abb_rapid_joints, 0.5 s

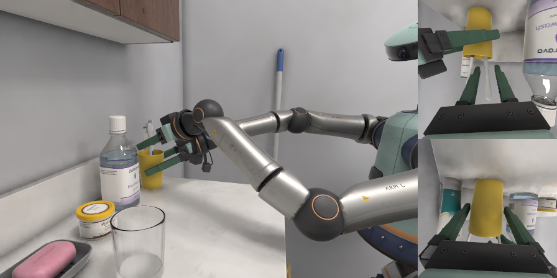R joints 99 -10 -116 35 -98 19 -141, 743 114 58, 81 45 -39, -49 87 0, 80. L joints 74 22 -37 69 49 -58 12, 731 140 132, 83 -38 -40, 36 92 -14, 34. Torso joints 205. Camera 396 789 285, 24 -95 -19, -97 -25 1
T_ROB_R: MoveAbsJ [99.2,-10.4,-115.8,34.6,-97.6,19.0,-141.4], vmax, fine, tool0;
T_ROB_R: g_MoveTo 80.0;
T_ROB_L: MoveAbsJ [73.8,21.7,-37.3,69.2,49.4,-58.2,12.3], vmax, fine, tool0;
T_ROB_L: g_MoveTo 33.6;
Set_torso [204.5];

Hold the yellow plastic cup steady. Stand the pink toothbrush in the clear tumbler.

T_ROB_R: MoveAbsJ [99.2,-10.4,-115.8,34.5,-97.5,19.0,-141.6], vmax, fine, tool0;
T_ROB_R: g_MoveTo 60.8;
T_ROB_L: MoveAbsJ [73.8,21.7,-37.3,69.2,49.4,-58.2,12.2], vmax, fine, tool0;
T_ROB_L: g_MoveTo 0.0;
